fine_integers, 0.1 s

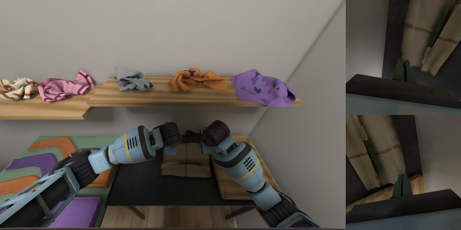R 503 -149 113, 39 0 -92, 92 -2 39, 1. L 501 12 107, 39 1 -92, -92 0 -39, 6. Base. Head 0 42. Camera 166 0 620, 74 0 -67, 0 -100 0
50299,-14899,11323,20273,19777,4117,131,50064,1240,10674,-20030,19901,-3897,601,0,0,0,8,7329

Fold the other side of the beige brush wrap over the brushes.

48934,-14892,11723,19975,19478,4595,298,48713,1187,11089,-19754,19611,-4335,566,-7,1,0,8,7325
